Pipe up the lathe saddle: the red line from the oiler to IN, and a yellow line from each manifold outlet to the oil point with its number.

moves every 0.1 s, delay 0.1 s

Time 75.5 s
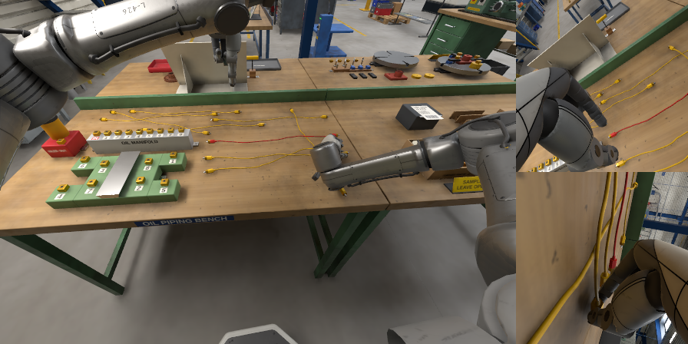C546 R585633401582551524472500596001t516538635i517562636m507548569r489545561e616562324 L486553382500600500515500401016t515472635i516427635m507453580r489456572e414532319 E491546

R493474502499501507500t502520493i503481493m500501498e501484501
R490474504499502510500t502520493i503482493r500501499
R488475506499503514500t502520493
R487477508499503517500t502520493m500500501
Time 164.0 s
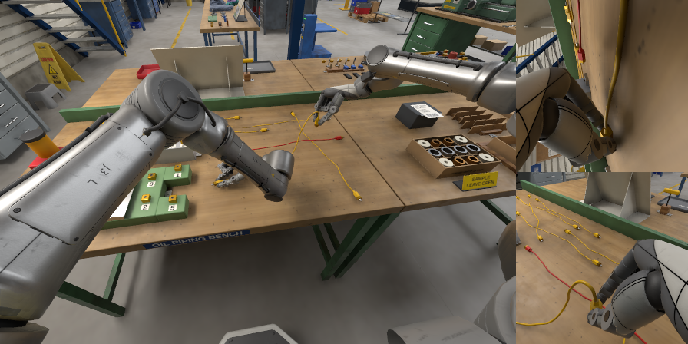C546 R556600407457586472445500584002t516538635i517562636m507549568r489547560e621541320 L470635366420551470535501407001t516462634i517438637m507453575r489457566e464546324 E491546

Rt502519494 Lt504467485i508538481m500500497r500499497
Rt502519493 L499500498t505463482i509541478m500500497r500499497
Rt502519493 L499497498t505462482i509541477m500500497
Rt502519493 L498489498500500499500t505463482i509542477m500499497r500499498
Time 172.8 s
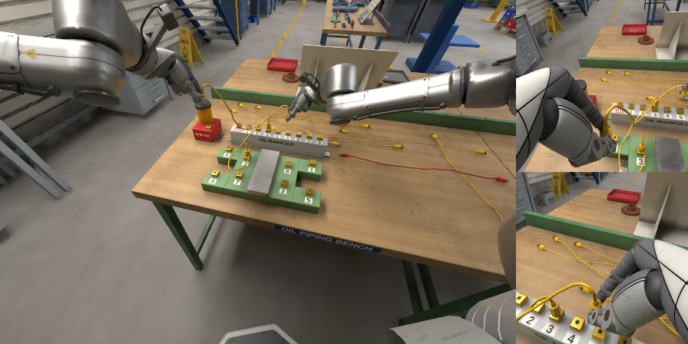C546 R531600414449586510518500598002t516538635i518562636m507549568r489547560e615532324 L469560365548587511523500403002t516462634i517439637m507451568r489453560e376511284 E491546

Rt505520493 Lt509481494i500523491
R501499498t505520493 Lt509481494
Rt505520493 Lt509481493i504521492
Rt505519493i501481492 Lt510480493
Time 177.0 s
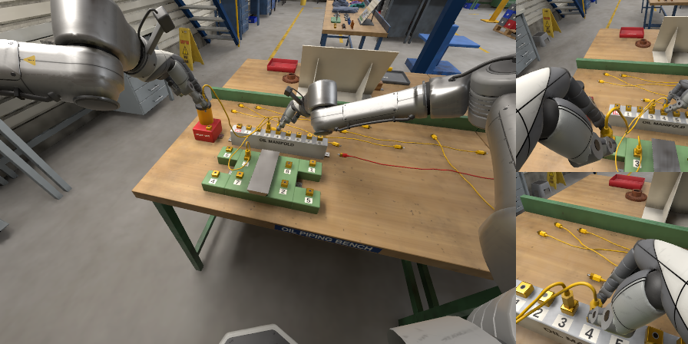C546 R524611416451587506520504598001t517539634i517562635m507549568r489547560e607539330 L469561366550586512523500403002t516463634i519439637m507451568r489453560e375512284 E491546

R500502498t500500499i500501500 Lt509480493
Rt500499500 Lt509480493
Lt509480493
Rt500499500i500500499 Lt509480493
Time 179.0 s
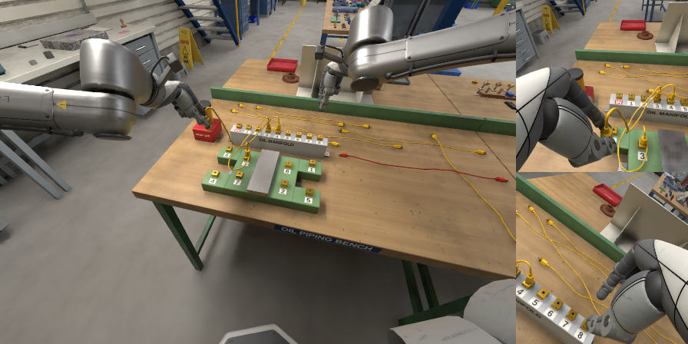C546 R553578396493600503511498599012t515531635i517571636m507547580r489543571e619509310 L468578367550586512522500403002t516463634i519439637m507451568r489453560e373520288 E491546

R525493478497496481500 L495551504t509480493
R524494478497497481500 L495548503t509480493
R522494479498497482500 L495545503t509480493e499535507
R517495484498498486500 L497535502t509480493e500526505
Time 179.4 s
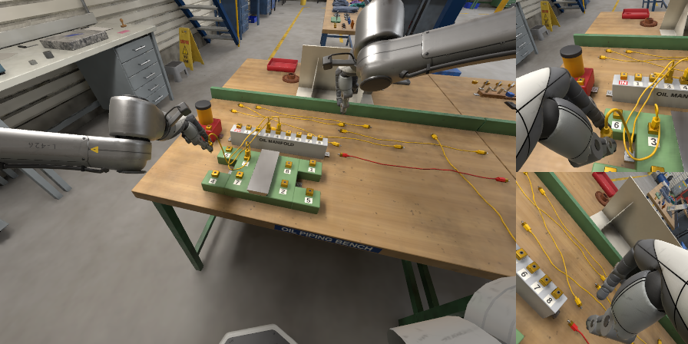C546 R565576387520598500506499600012t515531635i517571636m507547580r489543571e622505305 L466600369550586511522500403002t516463634i519439637m507451568r489453560e372537291 E491546

R511497489498499491500e497495499 L498522501t509480493e501517503
R506499494499499495500e496496501 L498511499t509480493
L499503499t509480493
Lt509480493
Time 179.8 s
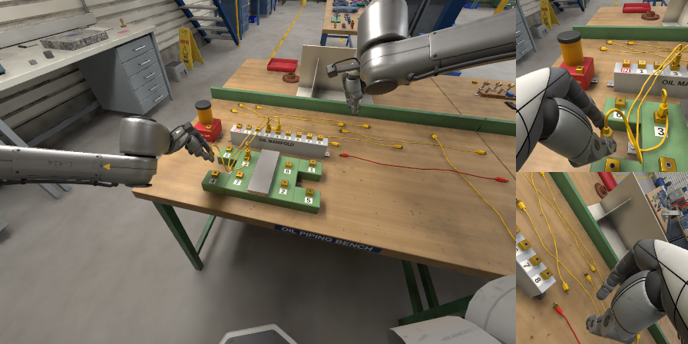C546 R570575383531595499503500600012t515531635i517571636m507547580r489543571e622503303 L465609370550586512522500403002t516463634i519439637m507451568r489453560e372545293 E491546

Lt509480493
Lt509480493
Lt509480493
L500498499t509480493
Lt509480493
Lt509480493
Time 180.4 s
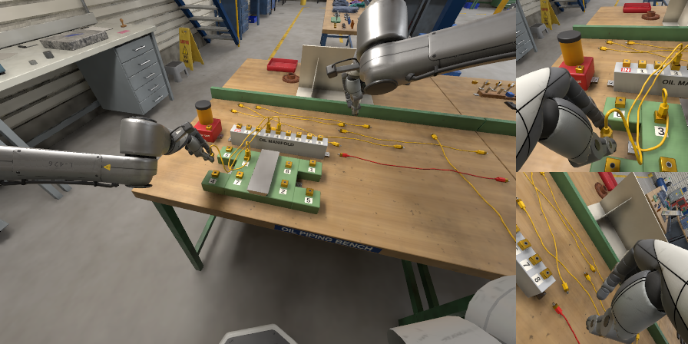C546 R570575383531595499503500600012t515531635i517571636m507547580r489543571e622503303 L465609370550586512523500403002t516463634i519439637m507451568r489453560e372545293 E491546

L499499499t509480493
Lt509480493
Lt509480493
L501501498t509480493
L502506494502500499500t509480493
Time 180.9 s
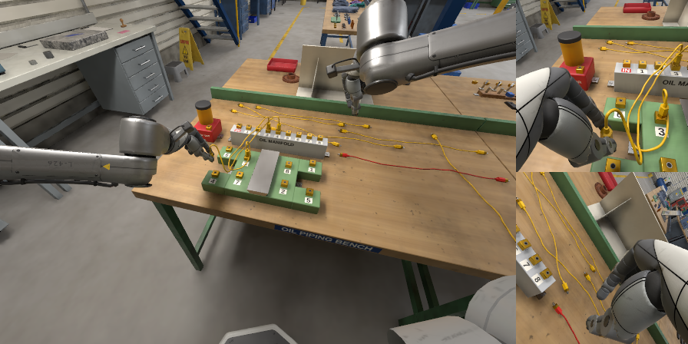C546 R570575383531595499503500600012t515531635i517571636m507547580r489543571e622503303 L465608370550586512523500403002t516463634i519439637m507451568r489453560e372545293 E491546

L503510490504500498500t509480493
L503512489505500498500t509479493i502522491
L503511490504500499500t509480493
L502509494t510479493i504521492
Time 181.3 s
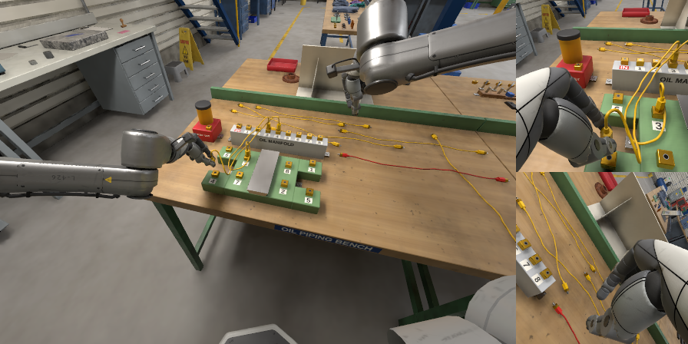C546 R570575383531595499503500600012t515531635i517571636m507547580r489543571e622503303 L466612367552584516523504403002t516463634i517439637m507451568r489453560e370552291 E491546

L500507498t509480493i503520492
L500506499t509480493i503521492
L500505499t509480493
L500504499t510480493i504520492
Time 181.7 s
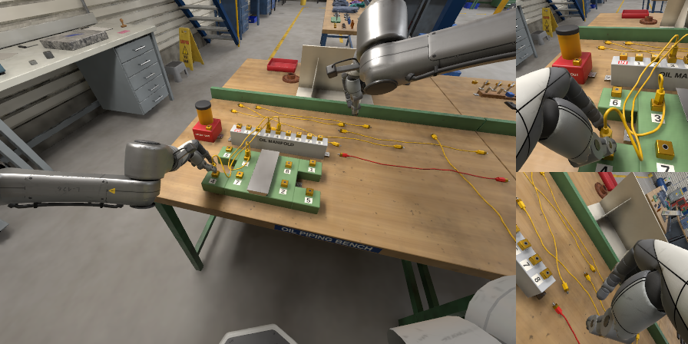C546 R570575383531595499503500600012t515531635i517571636m507547580r489543571e622503303 L466616366552584517523506403002t516463634i517439637m507451568r489453560e370556291 E491546

L499504499t510480493i504521492
Lt509476491i504525489
R500499499 Lt510473489i504530486
Lt510469487i504534484
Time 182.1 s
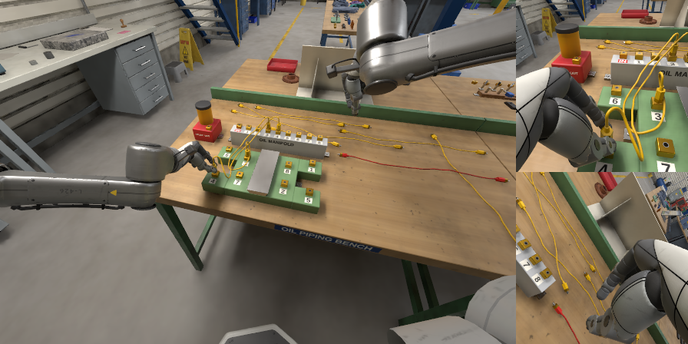C546 R570575384531595499503500600012t515531635i517571636m507547580r489543571e622503304 L466617366552584517523506403002t516462634i520439637m507451568r489453560e370557291 E491546

L500502499t511465484i507536481
Lt511462481i509539479
Lt511462481
L500505499t511462481
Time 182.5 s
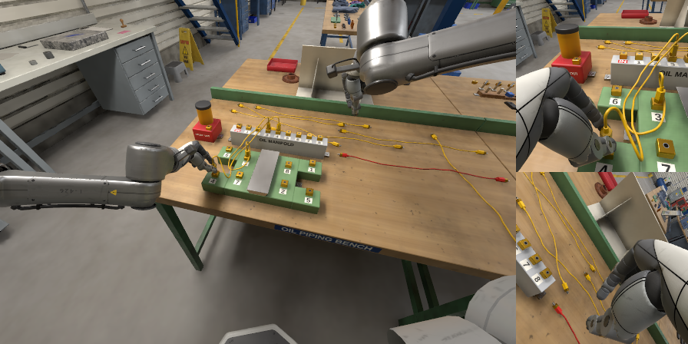C546 R570575383531595499503500600012t515531635i517571636m507547580r489543571e622503304 L466617366552584517523506403001t516462634i517439637m507451568r489453560e370557291 E491546

L500507499t511463481
L499509498t511463481
L499511498t511463481i509540478
L499512499t511464482
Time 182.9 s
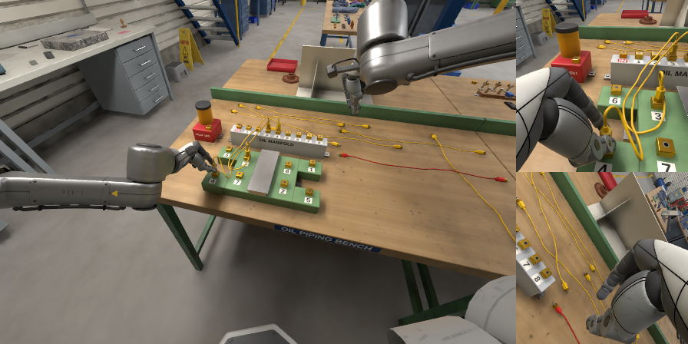C546 R570575384531595499503500600012t515531635i517571636m507547580r489543571e622503304 L466618367552584518523506403000t517461634i517438637m507451568r489453560e370558291 E491546

L500513499499500500500t504465483i509542477e503505503
L499513499t504465483
Lt504466483i509543476
Lt504466483
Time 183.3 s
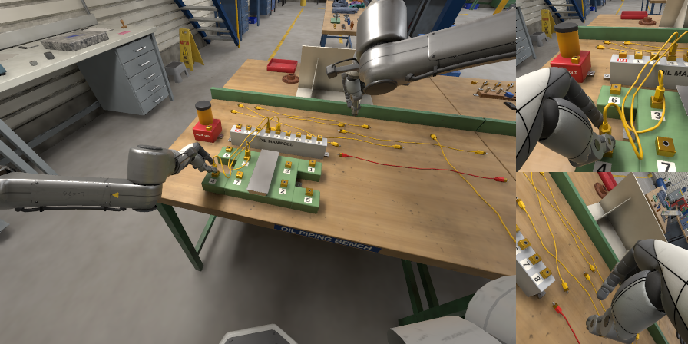C545 R570575384531595499503500600012t515531635i517571636m507547580r489543571e622503304 L466619367552583518522507403000t517459633i517437637m507451568r489453560e370559292 E491546

Lt504466483
L499512498t504466483
L499512497t504466483
L499512496t504467483
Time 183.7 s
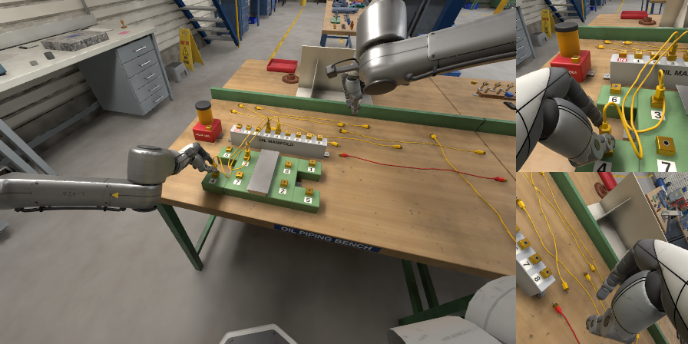C545 R570575384531595499503500600012t515531635i517571636m507547580r489543571e621503305 L466619367553583518522507403000t517458633i517436637m507451568r489453560e370559292 E491546

L499513496t504467484
L499514497t504468484
L498514498t504469485
L498515498t504470485
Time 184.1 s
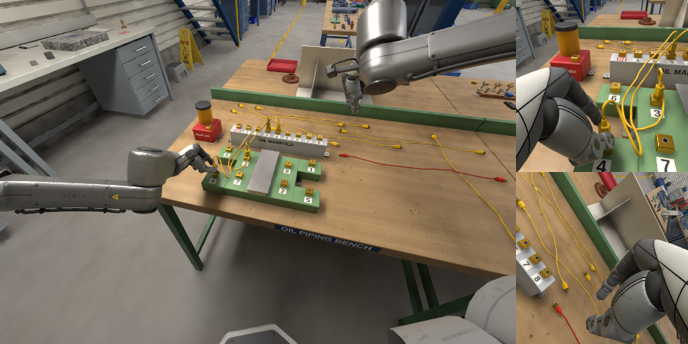C545 R570575384531595499503500600012t515531635i517571636m507547580r489543571e622503305 L467619366552583518522507403000t518456632i517434638m507451568r489453560e370559291 E491546

Lt504470485
Lt504470485
Lt504470485
Lt504470485
L499511499t504470485
L499506500t504470485
L499502500t502479491i505532487
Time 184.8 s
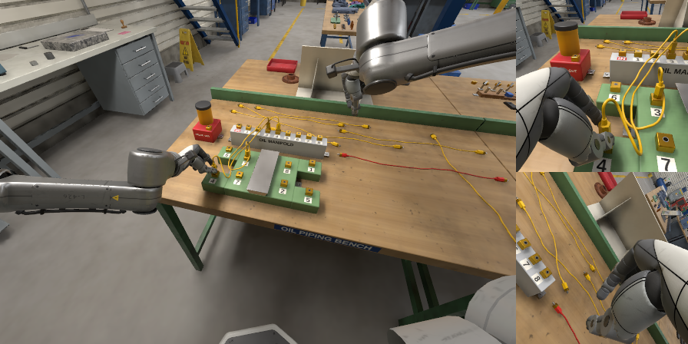C545 R570575384531595499503500600012t515531635i517571636m507547580r489543571e621503305 L466619366552583518522507403000t518456632i517434638m507451568r489453560e370560291 E491546

L499502500t500495498i501508498
Lt500499500i500499500
Lt500499499i500499500
Lt500499499i500499500
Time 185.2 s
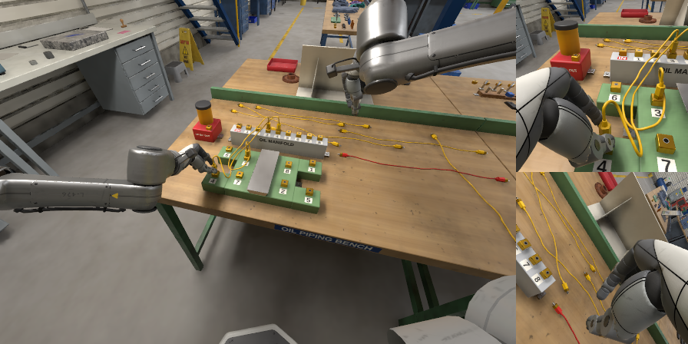C546 R570574384531595499503500600012t515531635i517571636m507547580r489543571e622503304 L467619366552584517522506403000t517459633i517433638m507451568r489453560e370559291 E491546

Lt500500499i500499499
Lt500502499i500497499
Lt499508501i499493498m500502503r500502504
Lt498511502i499496499m500501503r500503507
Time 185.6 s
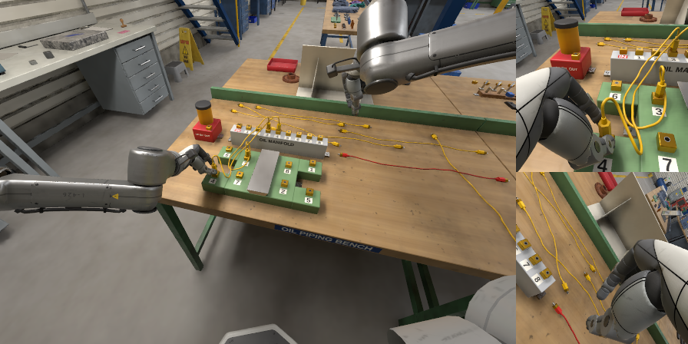C546 R570574383531595499503500600012t515531635i517571636m507547580r489543571e622503303 L467620366552584517523506403003t517460632i517431637m507451568r489453560e370559291 E491546

Li499500499m500500506r500503507
Lt500503501i500503500m500500504r500501506
Lt500499501i500503500m500503505r500500504
Lm500502505
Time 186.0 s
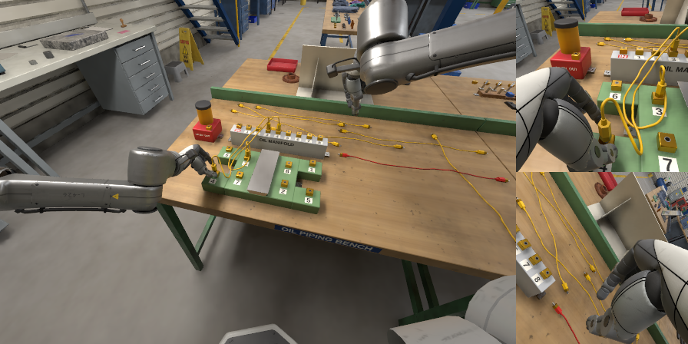C546 R570574383531595499503500600012t515531635i517571636m507547580r489543571e622503303 L467620366552584517523506403014t515470634i516428636m507452574r489457568e370559291 E491546

Lm500500505
Lt500499500i500501500r500500501
L499495500
L498484502
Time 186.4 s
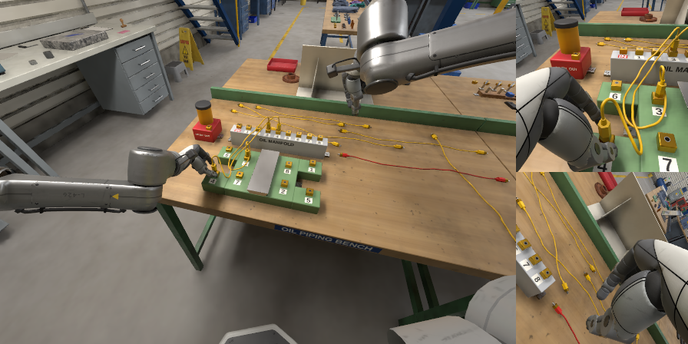C546 R570574383531595499503500600012t515531635i517571636m507547580r489543571e622503303 L467620366552584517523506403011t515468635i516430636m507453579r489456571e370559291 E491546

L498477503
L499484502
hold
hold
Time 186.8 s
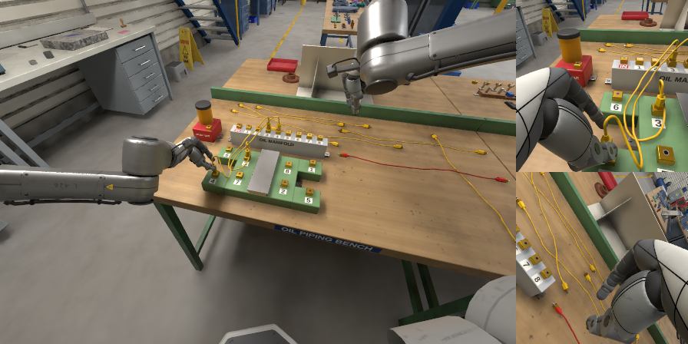C546 R570574383531595499503500600012t515531635i517571636m507547580r489543571e622503303 L466613367552584517523506403010t515468634i516430636m507453580r489456571e370554291 E491546

Lt500497500i500504500
Lt501495500i501507500
Lt501495500
Lt501496499i501506498
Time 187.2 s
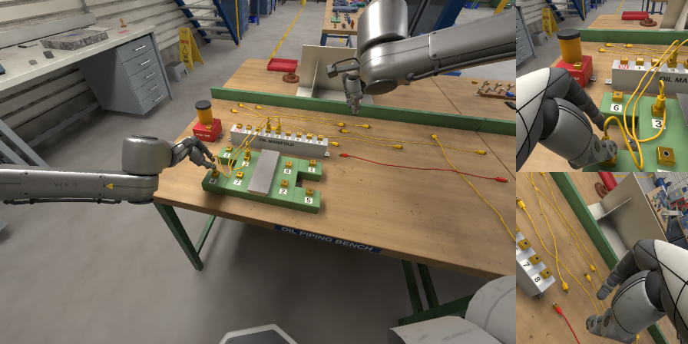C546 R570574383531595499503500600012t515531635i517571636m507547580r489543571e622503303 L466613367552584517523506403004t516465634i517435636m507453580r489456571e370554291 E491546

Lt500498500i499501500
L500501499i499499500
L500503499
L500503498
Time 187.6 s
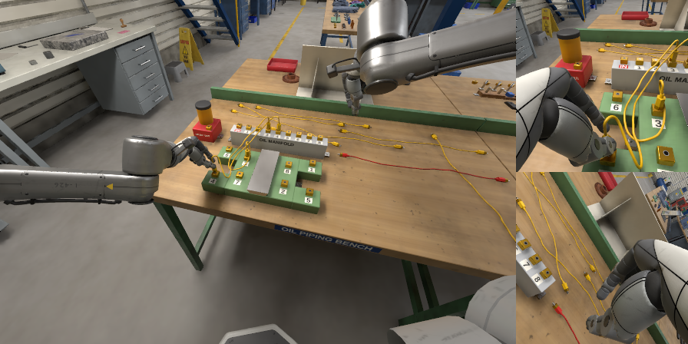C546 R570574383531595499503500600012t515531635i517571636m507547580r489543571e622503303 L466614367552584517522506403000t517462634i517437636m507453580r489456571e370554291 E491546

L501503497
L501502497t500499500
L501502497i500501500e502499503
hold
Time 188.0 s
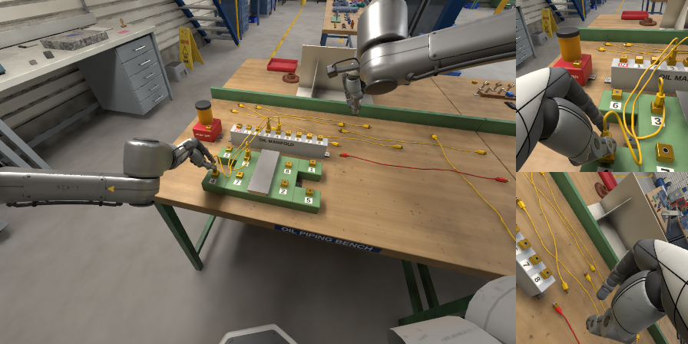C546 R570574383531595499503500600012t515531635i517571636m507547580r489543571e622503303 L466614367552584517523506403001t516462635i517436636m507453580r489456571e370555291 E491546

hold
Li500503500
hold
Li500503499
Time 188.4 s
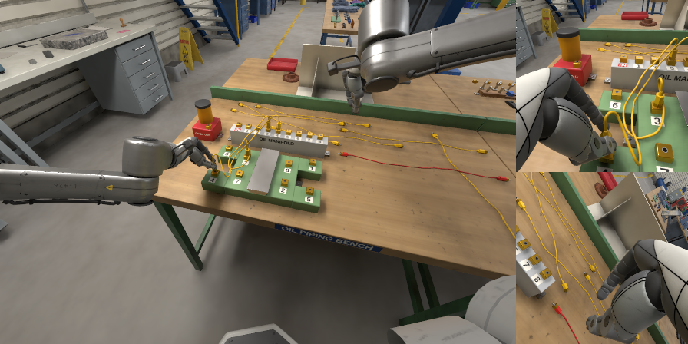C546 R570573383531595499503500600012t515531635i517571636m507547580r489543571e622503303 L466613366552584517523506403002t516462635i517436636m507453580r489456571e370553291 E491546

hold
Lt500500499
Lt500503499i500499499
Lt499506499i500496499
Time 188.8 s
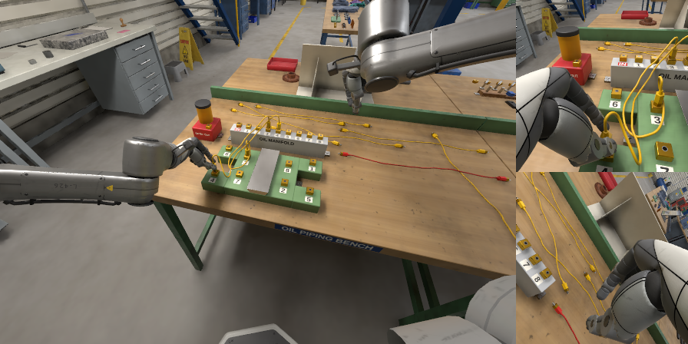C546 R570573383531595499503500600012t515531635i517571636m507547580r489543571e622503303 L466614366552584517523506403003t516464635i517436636m507453580r489456571e370553291 E491546

Li499495499
Li499495500
Lt500500501
Li500499501
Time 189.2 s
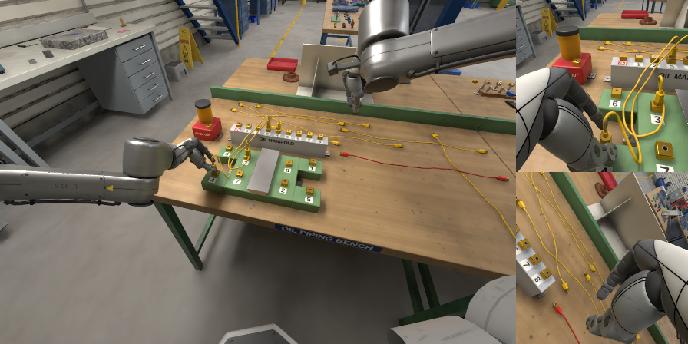C546 R570573383531595499503500600012t515531635i517571636m507547580r489543571e622503303 L466614366552584517523506403011t515469634i516431635m507453580r489456571e370554291 E491546

Lt500499500
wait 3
L499495499
L499491499t500499500i500503500
L499493498t501496500i501506500
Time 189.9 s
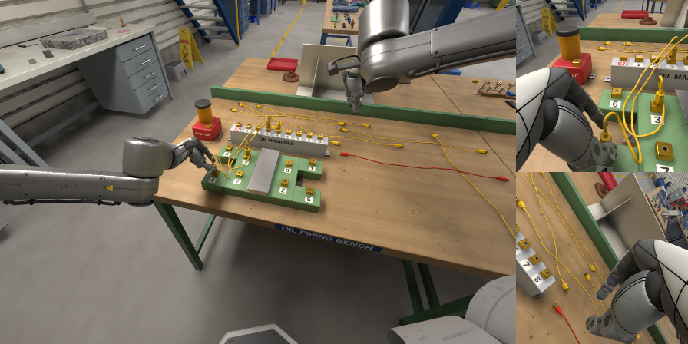C546 R570573383531595499503500600012t515531635i517571636m507547580r489543571e622503303 L466613366552584517523506403010t515468634i517431636m507453580r489456571e370553291 E491546

Li501506500
L500499499t500496500i500504500
Lt500499500i500502499
Lt500493498i501509497m500500499r500500499
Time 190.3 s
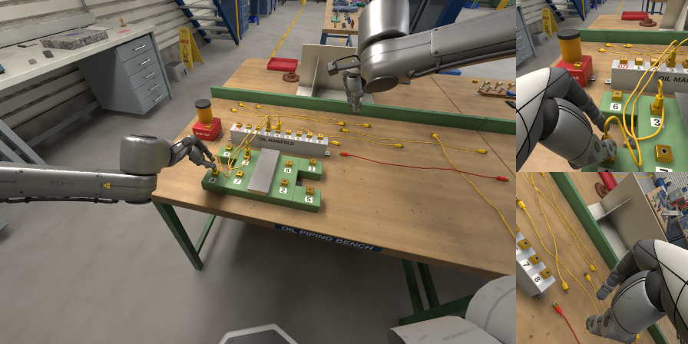C546 R570573383531595499503500600012t515531635i517571636m507547580r489543571e622503303 L466612366552584517523506403003t516464634i517437636m507453580r489456571e370552291 E491546

Lt500499500i500499500m499500501r500501500
L500501499t500498500i500501500m499500501
L500503499t501489496i502510496m500500498r500500498
L500503499t502478492i504521491m500500496r500500497
